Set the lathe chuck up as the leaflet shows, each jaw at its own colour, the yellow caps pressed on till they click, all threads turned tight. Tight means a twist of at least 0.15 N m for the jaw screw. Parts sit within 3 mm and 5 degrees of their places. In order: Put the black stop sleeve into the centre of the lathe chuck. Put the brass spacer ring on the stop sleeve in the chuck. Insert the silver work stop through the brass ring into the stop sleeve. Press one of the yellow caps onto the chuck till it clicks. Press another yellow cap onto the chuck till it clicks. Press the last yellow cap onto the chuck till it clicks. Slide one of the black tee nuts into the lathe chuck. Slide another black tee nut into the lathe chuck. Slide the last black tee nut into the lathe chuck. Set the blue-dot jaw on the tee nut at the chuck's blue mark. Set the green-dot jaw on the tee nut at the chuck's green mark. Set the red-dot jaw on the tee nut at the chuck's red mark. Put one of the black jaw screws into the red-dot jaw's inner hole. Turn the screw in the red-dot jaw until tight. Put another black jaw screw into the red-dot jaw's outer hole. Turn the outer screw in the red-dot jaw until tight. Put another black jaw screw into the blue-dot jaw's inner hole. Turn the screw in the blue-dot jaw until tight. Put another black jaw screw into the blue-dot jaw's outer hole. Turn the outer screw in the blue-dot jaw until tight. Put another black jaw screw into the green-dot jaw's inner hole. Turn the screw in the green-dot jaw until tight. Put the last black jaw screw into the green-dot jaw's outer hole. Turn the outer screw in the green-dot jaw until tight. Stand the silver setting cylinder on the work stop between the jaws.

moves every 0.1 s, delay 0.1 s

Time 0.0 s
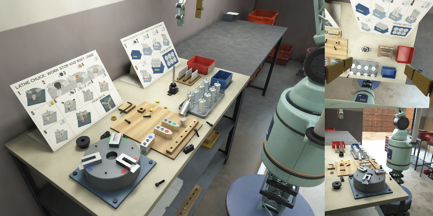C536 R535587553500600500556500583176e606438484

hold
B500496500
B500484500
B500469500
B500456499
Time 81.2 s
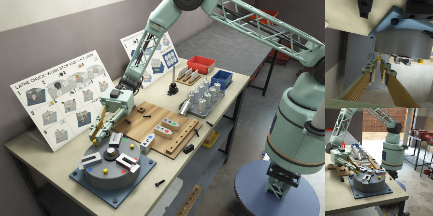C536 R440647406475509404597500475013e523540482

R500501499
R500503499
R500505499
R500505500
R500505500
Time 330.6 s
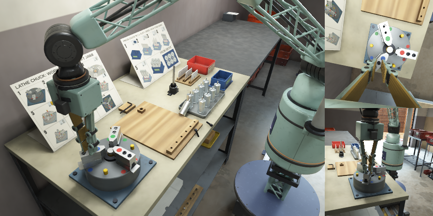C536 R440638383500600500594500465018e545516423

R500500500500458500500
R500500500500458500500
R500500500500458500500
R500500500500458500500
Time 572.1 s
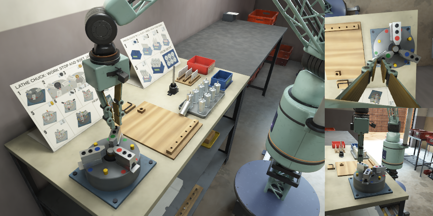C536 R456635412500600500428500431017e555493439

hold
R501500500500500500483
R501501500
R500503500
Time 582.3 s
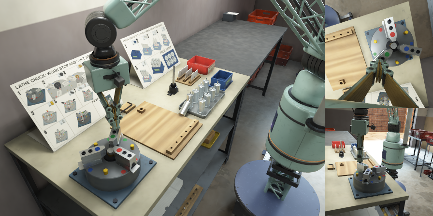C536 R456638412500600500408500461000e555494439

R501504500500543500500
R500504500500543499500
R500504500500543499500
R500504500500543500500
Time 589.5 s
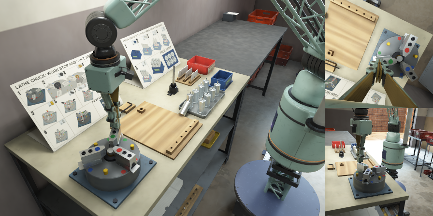C536 R456638412500600500478500402000e554494439

R500504500500510500500
R500504500500529500500
R500504500500539500500
R500504500500543500500
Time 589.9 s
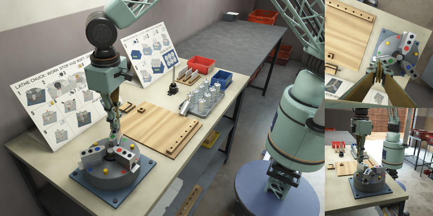C536 R456638412500600500449500414000e555494439

R500504500500543500500
R500504500500543500500
R500504500500543500500
R500504500500543500500
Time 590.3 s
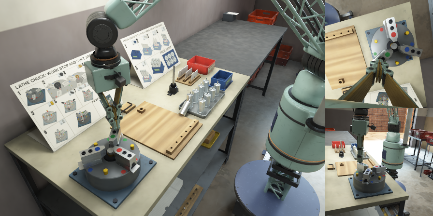C536 R456638412500600500409500459000e555494439

R500504500500543499500
R500504500500542499500
R500504500500542500500
R500504500500543500500
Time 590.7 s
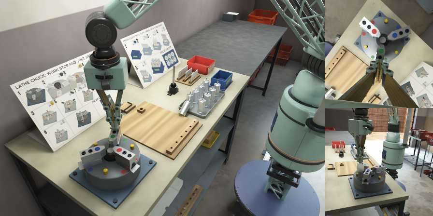C536 R456638412500600500402500518000e555494439

R500504500500543500500
R500504500500543499500
R500504500500543500500
R500504500500543500500
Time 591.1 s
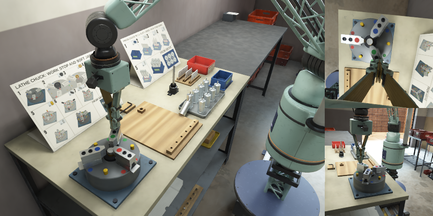C536 R456638412500600500430500571000e555494439

R500504500500543500500
R500504500500543499500
R500504500500542499500
R500504500500542500500
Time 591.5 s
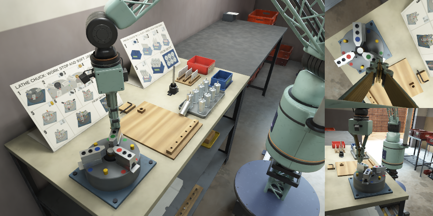C536 R456638412500600500483500599000e554494439

R500504500500543500500
R500504500500543500500
R500504500500543499500
R500504500500543500500
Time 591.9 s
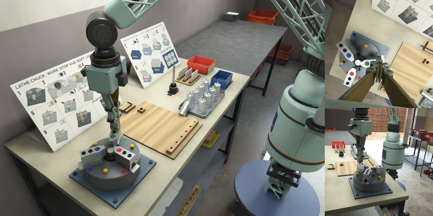C536 R456638412500600500536500593000e555494439

R500504500500543500500
R500504500500543500500
R500504500500543500500
R500504500500543500500
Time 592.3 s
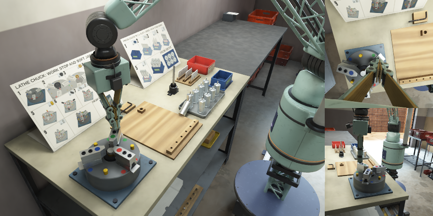C536 R456638412500600500587500550000e555494439

R500504500500543500500
R500504500500543499500
R500504500500542500500
R500504500500543500500
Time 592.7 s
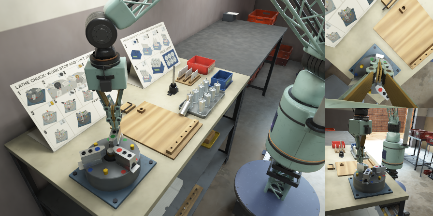C536 R456638412500600500600500491000e554494439

R500504500500543500500
R500504500500543499500
R500504500500543500500
R500504500500532501500
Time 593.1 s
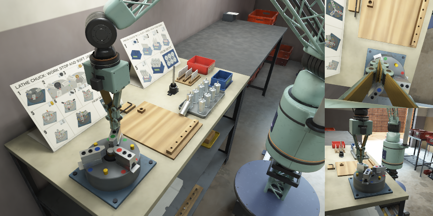C536 R456638412500600500576500435000e554494439

R500504500500516500500
hold
hold
R500502500
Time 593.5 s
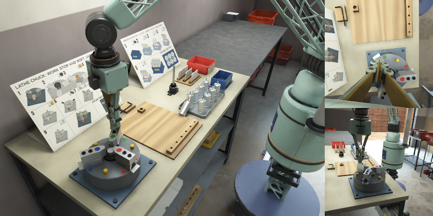C536 R456638412501600500567499426000e554494439

R500500500500498501500
R500499500500484500500
R500499500500468500500
R500500500500460500500
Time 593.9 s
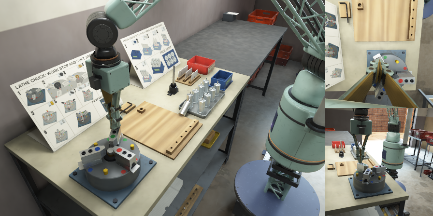C536 R456638412500600500582500443000e555494439

R500500500500458500500
R500500500500458500500
R500500500500458500500
R500500500500459500500
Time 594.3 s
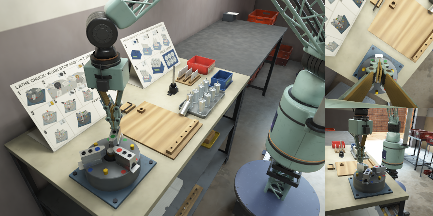C536 R456638412500600500600500501000e555493439

R500500500500459500500
R500500500500459500500
R500500500500458500500
R500500500500458500500
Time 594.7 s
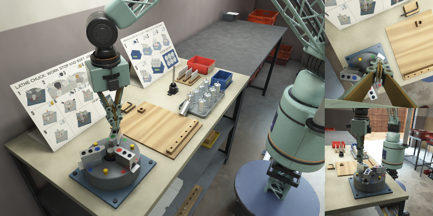C536 R456638412500600500582500558000e555494439

R500500500500459500500
R500500500500459500500
R500500500500459500500
R500500500500459500500
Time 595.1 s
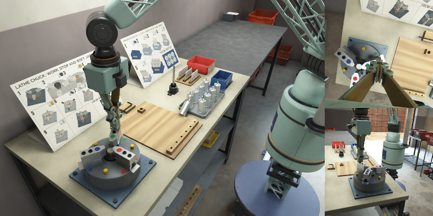C536 R456638412500600500534500594000e555494439

R500500500500458500500
R500500500500458500500
R500501500500458500500
R500500500500459500500
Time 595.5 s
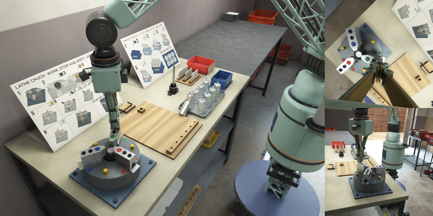C536 R456638412500600500473500596000e555494439

R500500500500459500500
R500500500500458500500
R500500500500459500500
R500500500500459500500
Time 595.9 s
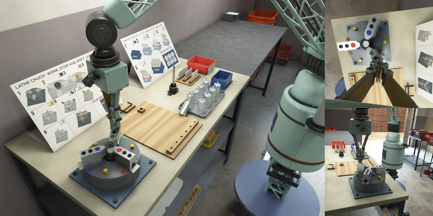C536 R456638412500600500423500564000e555494439

R500500500500459500500
R500500500500459500500
R500500500500458500500
R500500500500458500500
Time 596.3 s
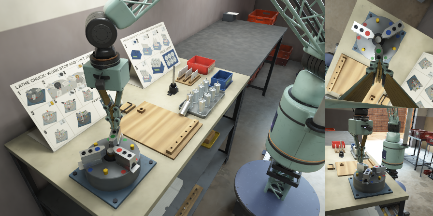C536 R456638412500600500400500509000e555494439

R500501500500458500500
R500501500500459500500
R500500500499459500500
R500499500499459500500
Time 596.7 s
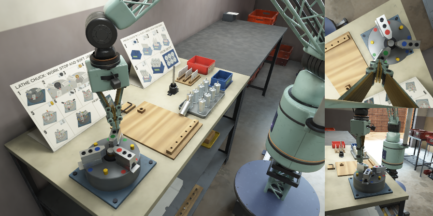C536 R456638412500600500413500450000e554494439

R500500500500459500500
R500500500500458500500
R500500500500458500500
R500500500500461500500
